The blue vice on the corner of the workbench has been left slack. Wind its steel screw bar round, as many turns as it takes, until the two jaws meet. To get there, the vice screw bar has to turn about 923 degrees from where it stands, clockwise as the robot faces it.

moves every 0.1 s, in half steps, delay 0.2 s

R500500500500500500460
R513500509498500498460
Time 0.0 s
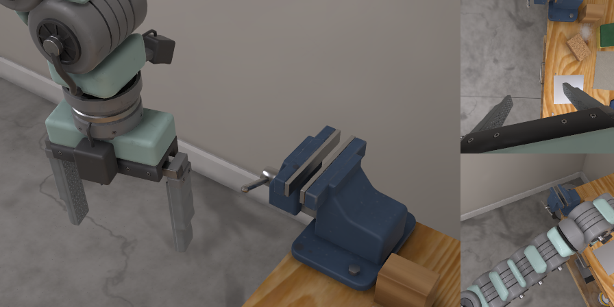C540 R471647393503600503594498466110e421579416

R530504523493500495460
R552506541489500489500
R570510555482500484500e523534584
R579514566480498480460e522544598
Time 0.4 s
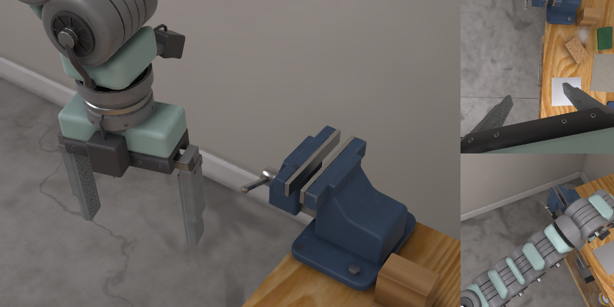C540 R477647397507600499594493466101e423581421

R578514574478498480460e522562598
R576514571475498476460e515570603
R572510577475498472460
R558512578475498472460
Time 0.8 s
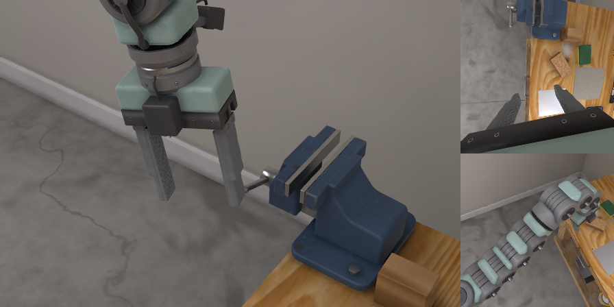C540 R491649410519597486592477468070e427587436

R550512577475496470460e477576611
R538512581477494470460
R529504584476494466460e455590593
R516506579479494468466
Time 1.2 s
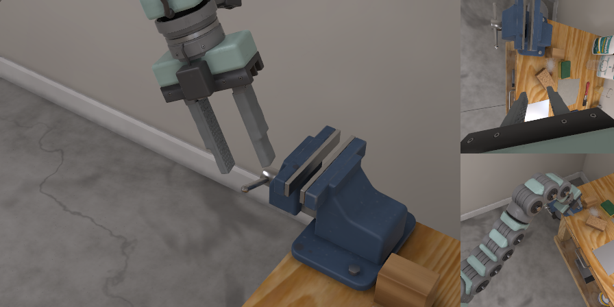C540 R505652428540587470585453477034e425607462

R508504580481492470500
R496512579481492470500
R485518588483490470500
R477524591483490470500
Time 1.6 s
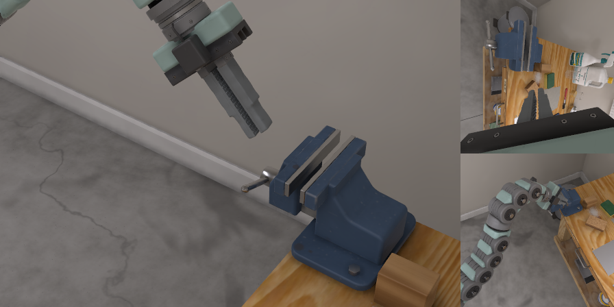C540 R507652443557572462575435488003e417623471

R471532591483488472500
R469546588485488473500
R472558577485488475500
R477570569485488475500
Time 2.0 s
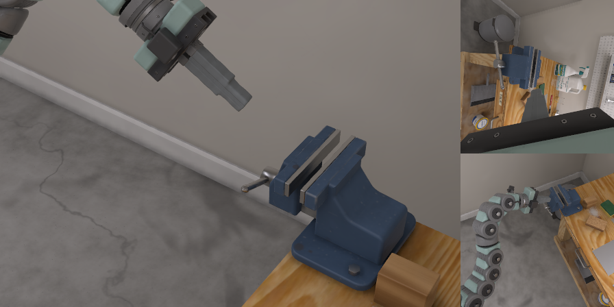C540 R501659464576551460557418504000e402651476

R487582554485488475500
R498586538488488479500
R510578523490490483500
R515564513490492485500
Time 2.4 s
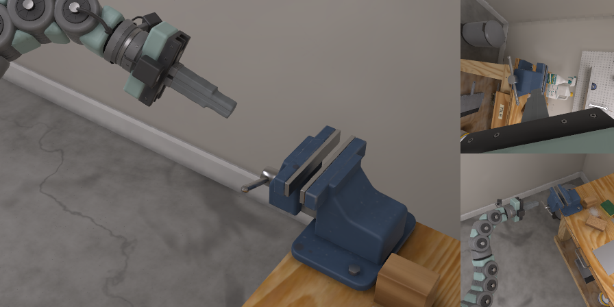C540 R498675476586534462542411517000e390671478

R517548506493494489500
R510532501495494494500
R506514499
hold
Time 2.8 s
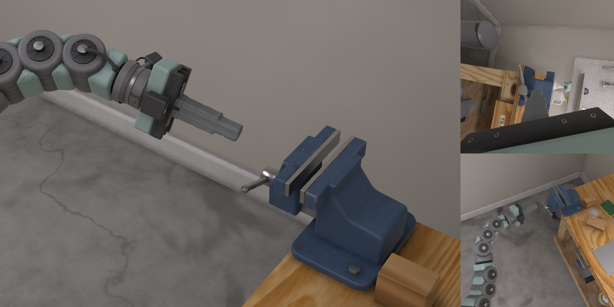C540 R501685479590524465534409523000e387679478

hold
hold
hold
hold
R518496482e513488491
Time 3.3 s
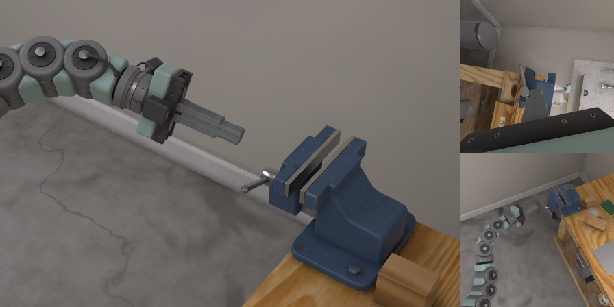C540 R501686478591524465534409524000e387679477

R535492464e525480485
R543486453
R539488452
R526494443
